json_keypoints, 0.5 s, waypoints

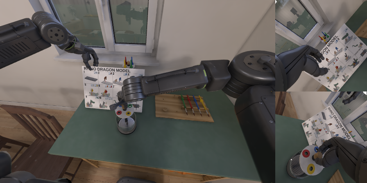R 425 121 1008, 0 -1 -100, 79 61 -1, 16, tips 13 24 104, 20 53 106, 6 53 106, -8 33 52, -18 33 47. L 535 291 1150, 0 0 -100, -98 17 0, 26, tips 13 -20 104, 20 -59 105, 5 -58 105, -8 -34 56, -18 -33 50. Base. Camera 136 14 1395, 71 10 -69, 14 -99 0
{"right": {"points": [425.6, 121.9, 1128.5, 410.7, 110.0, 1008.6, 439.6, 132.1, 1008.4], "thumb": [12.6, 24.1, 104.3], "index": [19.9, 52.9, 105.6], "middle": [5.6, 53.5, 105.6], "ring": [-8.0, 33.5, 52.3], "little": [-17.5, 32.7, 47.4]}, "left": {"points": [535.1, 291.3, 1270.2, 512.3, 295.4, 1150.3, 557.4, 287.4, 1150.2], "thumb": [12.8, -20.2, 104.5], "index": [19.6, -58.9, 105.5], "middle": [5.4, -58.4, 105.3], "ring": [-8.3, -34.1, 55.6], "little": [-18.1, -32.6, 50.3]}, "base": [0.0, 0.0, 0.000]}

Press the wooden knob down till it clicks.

{"right": {"points": [424.6, 121.3, 1133.8, 416.2, 114.5, 1013.8, 433.0, 127.6, 1013.8], "thumb": [12.7, 28.0, 103.5], "index": [19.1, 48.0, 104.1], "middle": [5.4, 49.5, 104.1], "ring": [-8.0, 34.5, 50.7], "little": [-17.6, 32.7, 46.2]}, "left": {"points": [534.5, 290.8, 1270.5, 511.8, 294.9, 1150.5, 556.9, 287.0, 1150.5], "thumb": [12.8, -19.5, 104.6], "index": [19.6, -58.3, 105.5], "middle": [5.4, -58.0, 104.8], "ring": [-8.3, -34.4, 55.7], "little": [-17.7, -32.6, 49.5]}}
